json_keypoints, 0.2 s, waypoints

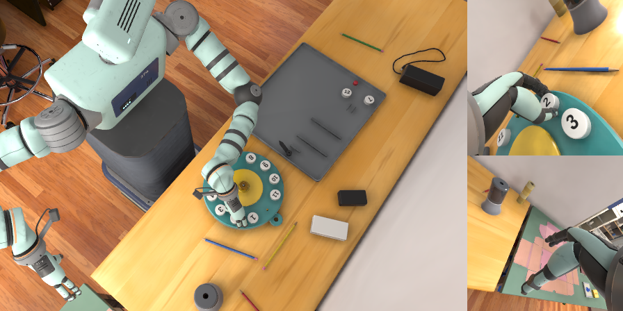R 359 -481 263, 1 0 -100, 94 -34 1, 81, tips 13 -10 103, 18 89 104, 3 90 105. L 558 -84 40, 1 0 -100, -97 24 -1, 26, tips 13 -21 104, 19 -59 105, 7 -59 105. Base. Camera 718 -310 1198, -23 31 -92, 79 61 1
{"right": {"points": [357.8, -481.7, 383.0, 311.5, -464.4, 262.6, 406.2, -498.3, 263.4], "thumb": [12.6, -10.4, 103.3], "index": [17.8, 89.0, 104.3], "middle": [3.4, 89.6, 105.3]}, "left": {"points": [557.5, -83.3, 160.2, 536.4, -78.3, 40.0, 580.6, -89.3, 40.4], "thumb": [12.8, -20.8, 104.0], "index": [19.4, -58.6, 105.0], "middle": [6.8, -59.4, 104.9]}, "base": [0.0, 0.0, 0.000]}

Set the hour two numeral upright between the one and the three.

{"right": {"points": [360.0, -482.0, 382.3, 313.5, -464.6, 262.1, 408.2, -498.5, 262.6]}, "left": {"points": [558.6, -83.4, 150.8, 544.0, -79.9, 30.8, 573.6, -87.3, 30.8], "thumb": [17.8, -58.6, 85.2], "index": [17.0, -37.1, 97.2], "middle": [5.0, -39.8, 96.9]}, "base": [-0.1, 0.0, 0.000]}
